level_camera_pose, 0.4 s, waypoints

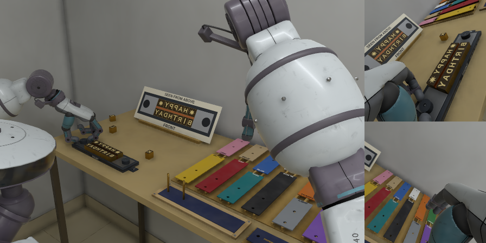R 176 275 670, 0 100 0, 64 0 77, 119, tips 21 -14 152, 30 130 154, 6 130 155. L -352 549 1134, 1 100 1, -97 2 -26, 14, tips 24 -34 132, 26 -82 134, 9 -54 91. Base. Camera 562, 0 38 92, 100 -1 0
R544569417500600500564500577119t500500500i500500500m500500500 L412637534501600501403502474014t500500500i500500500m500500500 B500500500

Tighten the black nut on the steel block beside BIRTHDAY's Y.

L412630534501600501403501476038t496517511i497485510m500500503
